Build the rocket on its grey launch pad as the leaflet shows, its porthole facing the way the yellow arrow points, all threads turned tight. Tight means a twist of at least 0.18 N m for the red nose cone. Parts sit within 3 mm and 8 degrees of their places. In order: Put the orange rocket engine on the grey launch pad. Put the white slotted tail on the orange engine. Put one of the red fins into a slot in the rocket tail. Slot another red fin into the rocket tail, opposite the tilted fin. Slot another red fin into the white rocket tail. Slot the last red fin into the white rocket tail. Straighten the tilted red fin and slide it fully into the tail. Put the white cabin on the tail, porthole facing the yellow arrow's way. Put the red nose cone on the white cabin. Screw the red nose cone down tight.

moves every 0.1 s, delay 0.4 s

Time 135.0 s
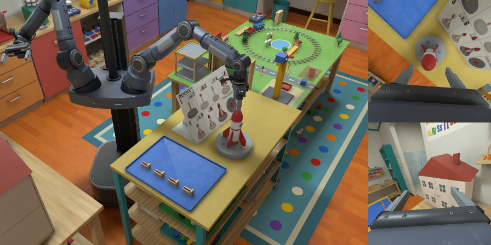C541 R284726626514508401401510487110e330667696 L564761586502600496490504599084e504686634

L477492513493474494500
L481494511495478495500
L486496508497483496500
L491497506498488497500
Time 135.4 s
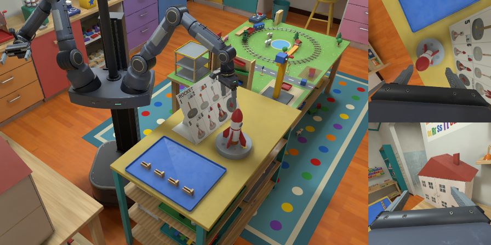C541 R284726627514508401401510487110e330667696 L554756591513598485451519585084e491672643

L494498504499493498500
L496499502499497499500
L499499501500499500500
hold
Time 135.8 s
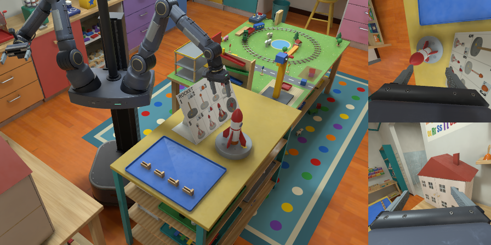C541 R284726627514508401401510487110e330667696 L546754596526595484430530565084e478664650

L500500500
hold
hold
hold
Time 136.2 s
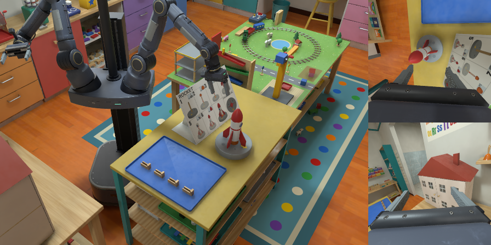C541 R284726627514508401401510487110e330667696 L545754597528595484427531561084e476663651

hold
hold
hold
L501500500
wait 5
